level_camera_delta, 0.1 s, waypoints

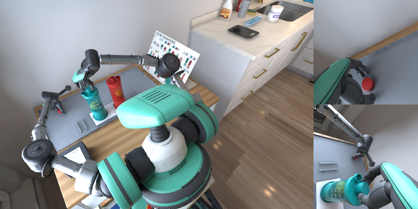R -355 543 585, 4 97 24, -99 1 13, 25, tips 14 27 124, 23 65 125, 7 67 125, -10 43 56, -22 42 50. L -621 764 632, 0 100 0, 80 0 -60, 48, tips 15 -15 124, 23 -79 125, 7 -79 125, -10 -40 66, -22 -39 60. Base. Camera 786, -1 75 66, 100 2 0

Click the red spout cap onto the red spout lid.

R500498500501499500486t504529489i498485495m499486494r500500500l500500500 L500499500500500499501t500500500i500499500m500500500r500500501l501500500 B500500500
